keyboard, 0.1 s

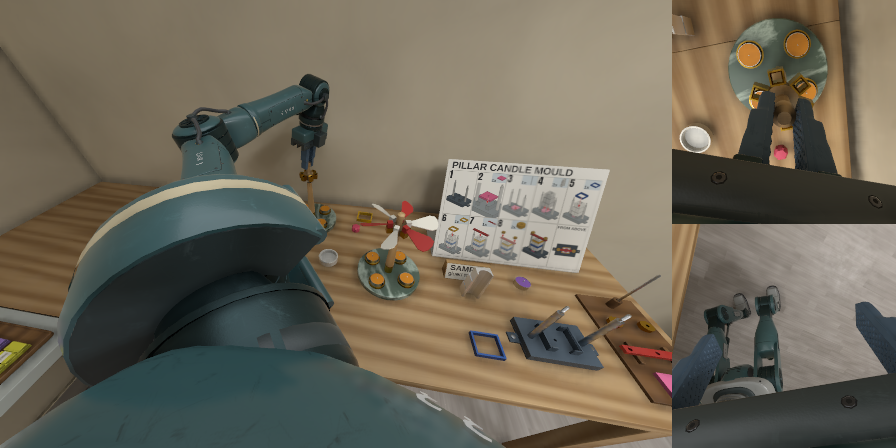R 480 60 -161, 0 100 0, 49 0 -87, 110. L -90 321 665, -17 98 11, 54 0 84, 17. Base. Head 61 41. Camera 1356, 0 65 76, 100 0 0

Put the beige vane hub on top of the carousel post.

L> f3 x8
